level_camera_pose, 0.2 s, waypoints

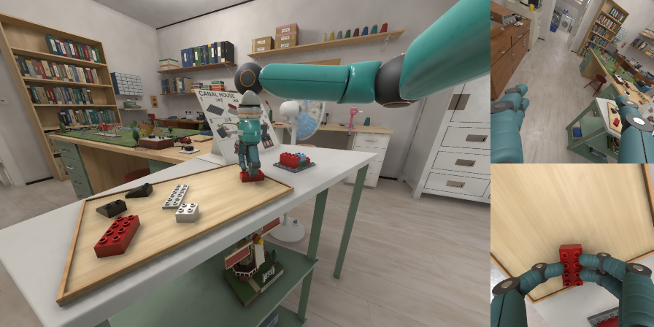R 11 175 426, 0 100 1, -24 -1 97, 19, tips 0 -19 129, 12 17 130, -12 17 130. L -332 -177 -351, -66 37 65, 54 -37 76, 126, tips 0 75 145, 12 -74 147, -12 -74 147. Base. Head -45 19. Camera 203, 0 32 95, 100 0 0
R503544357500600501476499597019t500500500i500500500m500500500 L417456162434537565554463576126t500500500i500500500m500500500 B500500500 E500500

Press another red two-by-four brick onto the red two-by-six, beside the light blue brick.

R503544357500600501476499597004t500510494i500493496m500491496
